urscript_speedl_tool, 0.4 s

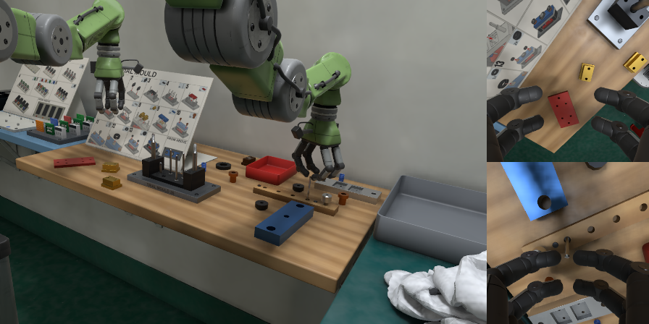R 198 317 860, 0 100 0, -59 0 81, 11, tips 18 -14 131, 18 13 130, -18 13 131, -18 -14 131. L -361 224 1054, 0 100 0, 11 0 -99, 54, tips 18 35 135, 18 -35 135, -18 -35 134, -18 35 135. Base. Camera 388, 2 32 95, 100 -7 0

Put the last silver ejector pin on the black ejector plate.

speedl(in_tool([0.000, 0.000, 0.000, 0.00, 0.00, 0.00]), a=5) # right
rq_move(255) # right
set_thumb([0.000, 0.020, -0.002]) # right
set_index([0.000, -0.022, 0.000]) # right
set_middle([0.000, -0.022, -0.002]) # right
set_ring([0.000, 0.023, -0.001]) # right
speedl(in_tool([0.000, 0.000, 0.000, 0.00, 0.00, 0.00]), a=5) # left
rq_move(145) # left
set_thumb([0.000, 0.000, 0.000]) # left
set_index([0.000, 0.000, 0.000]) # left
set_middle([0.000, 0.000, 0.000]) # left
set_ring([0.000, 0.000, 0.000]) # left
set_base([0.000, 0.000, 0.000])
